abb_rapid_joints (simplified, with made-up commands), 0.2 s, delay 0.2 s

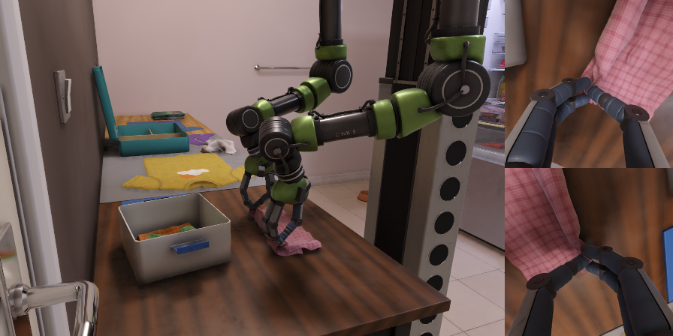R joints -18 -14 91 17 -101 31, 319 -120 38, 20 0 -98, 95 -25 20, 0, tips 0 -8 144, 12 2 146, -12 2 145. L joints -24 -12 89 19 -99 36, 323 86 37, 21 0 -98, -95 -23 -20, 0, tips 0 7 144, 12 -6 146, -12 -5 145. Torso joints 793. Base. Camera 627 792 425, -31 -91 -28, -95 32 1
T_ROB_R: MoveAbsJ [-17.7,-13.9,91.4,17.2,-100.5,31.0], v10, fine, tool0;
T_ROB_R: g_MoveTo 0.0;
T_ROB_R: Set_thumb [0.0,-8.4,144.1];
T_ROB_R: Set_index [11.5,2.5,145.8];
T_ROB_R: Set_middle [-11.5,1.9,145.5];
T_ROB_L: MoveAbsJ [-24.1,-11.6,89.4,19.1,-99.0,35.8], v10, fine, tool0;
T_ROB_L: g_MoveTo 0.0;
T_ROB_L: Set_thumb [0.0,6.7,144.3];
T_ROB_L: Set_index [11.5,-5.9,146.0];
T_ROB_L: Set_middle [-11.5,-5.4,145.0];
Set_torso [792.6];
Set_base [0.0,0.0,0.0];

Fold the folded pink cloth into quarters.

T_ROB_R: MoveAbsJ [-14.9,-5.0,79.4,17.8,-104.8,29.0], v300, fine, tool0;
T_ROB_R: Set_thumb [0.0,17.6,128.2];
T_ROB_R: Set_index [11.5,-18.8,133.5];
T_ROB_R: Set_middle [-11.5,-17.2,134.5];
T_ROB_L: MoveAbsJ [-20.6,-2.7,77.0,20.0,-103.2,33.1], v300, fine, tool0;
T_ROB_L: Set_thumb [0.0,-19.3,128.0];
T_ROB_L: Set_index [11.5,15.7,134.3];
T_ROB_L: Set_middle [-11.5,13.4,134.9];
Set_base [-0.1,0.1,0.0];
